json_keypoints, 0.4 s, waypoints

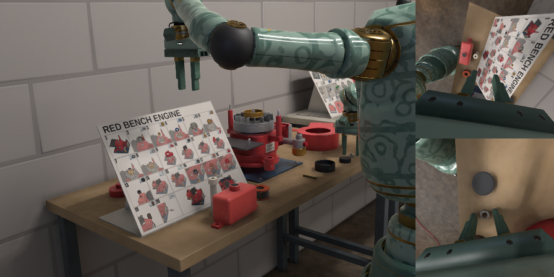R 361 -312 781, 0 0 -100, 95 31 0, 35. L 468 399 1111, 1 -1 -100, 100 10 0, 34. Base. Camera -383 1244 1263, 66 -71 -24, -74 -67 -5
{"right": {"points": [360.7, -312.2, 901.1, 335.0, -320.3, 781.0, 387.3, -303.2, 781.3]}, "left": {"points": [467.3, 400.1, 1231.1, 495.0, 401.9, 1111.3, 440.8, 396.6, 1111.0]}, "base": [0.0, 0.0, 0.000]}

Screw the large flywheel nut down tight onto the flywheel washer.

{"right": {"points": [361.1, -312.0, 893.8, 351.9, -314.7, 773.8, 371.0, -308.5, 773.9]}, "left": {"points": [467.2, 400.2, 1231.1, 495.0, 402.0, 1111.3, 440.8, 396.7, 1111.0]}}
